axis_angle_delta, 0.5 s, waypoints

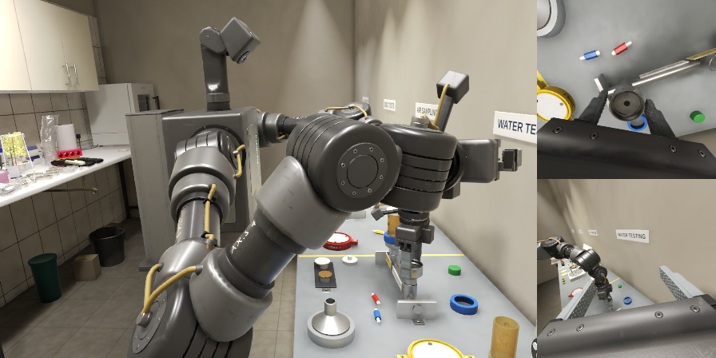R 473 -423 439, 61 78 -12, 79 -61 7, 110. L 515 -109 104, 0 0 -100, 57 82 0, 63. Base. Camera 234 -935 541, -7 97 -23, 100 6 -6

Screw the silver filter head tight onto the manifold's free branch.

right position: 0.0 0.0 0.0
left position: 0.1 0.0 0.0; rotation: 0.00 0.00 1.00 23.1
base: 0.0 0.0 0.0
